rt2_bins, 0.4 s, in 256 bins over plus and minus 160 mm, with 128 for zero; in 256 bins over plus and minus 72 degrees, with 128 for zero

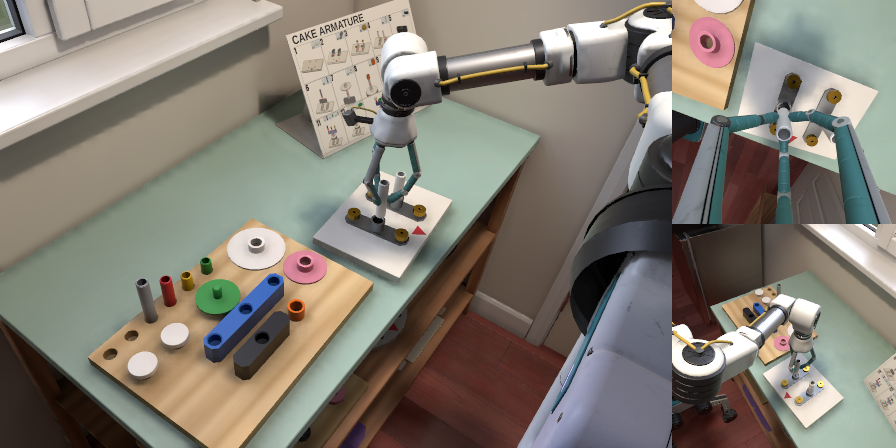R 463 -487 116, 0 0 -100, -9 -100 0, 16, tips 0 -15 198, 13 7 198, -12 7 198. Base. Camera 86 277 830, 39 -62 -69, -81 -58 7

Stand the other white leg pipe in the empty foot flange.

0 130 128 117 127 125 128 254 128 128 128 128 128 128 128 128 128 128 128 128
